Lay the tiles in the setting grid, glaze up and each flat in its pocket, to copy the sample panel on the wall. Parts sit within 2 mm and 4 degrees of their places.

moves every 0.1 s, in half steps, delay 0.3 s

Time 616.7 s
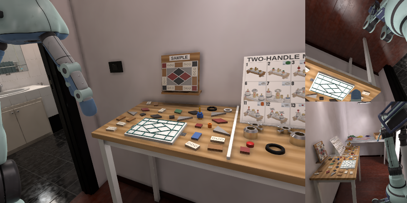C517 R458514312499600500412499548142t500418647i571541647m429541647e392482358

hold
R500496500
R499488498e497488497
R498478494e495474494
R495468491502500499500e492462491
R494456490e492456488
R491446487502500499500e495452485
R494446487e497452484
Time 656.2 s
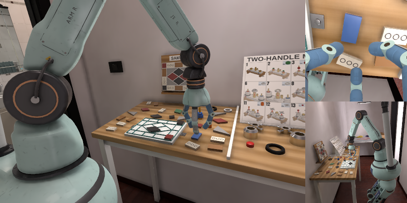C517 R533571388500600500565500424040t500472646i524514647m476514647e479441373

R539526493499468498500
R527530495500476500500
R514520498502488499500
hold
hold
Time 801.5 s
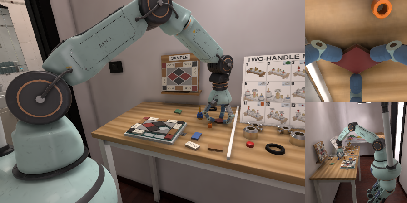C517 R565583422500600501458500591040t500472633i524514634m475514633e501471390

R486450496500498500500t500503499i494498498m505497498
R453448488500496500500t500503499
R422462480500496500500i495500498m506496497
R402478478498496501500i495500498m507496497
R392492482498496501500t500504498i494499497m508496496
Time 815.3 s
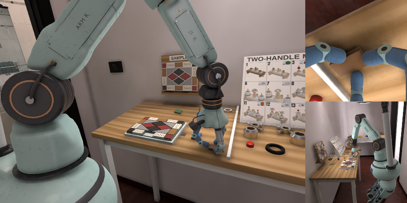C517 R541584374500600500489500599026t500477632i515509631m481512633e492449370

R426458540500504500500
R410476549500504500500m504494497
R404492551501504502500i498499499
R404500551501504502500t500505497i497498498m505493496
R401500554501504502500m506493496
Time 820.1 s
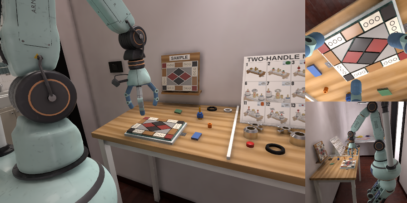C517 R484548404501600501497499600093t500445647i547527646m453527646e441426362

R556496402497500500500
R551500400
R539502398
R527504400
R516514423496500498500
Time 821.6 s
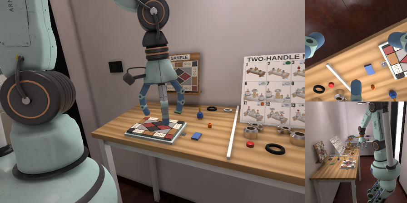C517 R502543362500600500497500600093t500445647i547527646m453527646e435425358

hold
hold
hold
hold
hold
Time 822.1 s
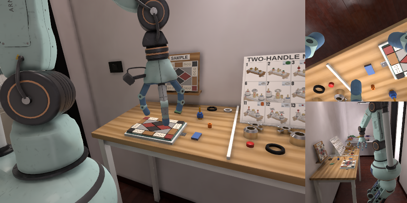C517 R502543362500600500497500600093t500445647i547527646m453527646e435425358

done
